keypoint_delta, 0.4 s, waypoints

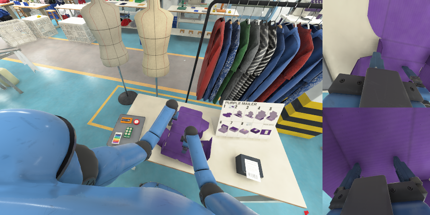R 182 867 334, 0 100 0, 35 0 94, 90. L 79 773 503, 5 99 15, 93 0 -36, 0. Camera 882, 0 77 63, 100 0 0

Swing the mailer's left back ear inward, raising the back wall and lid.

R500514499500500496504499504 L525545554505500500497500504
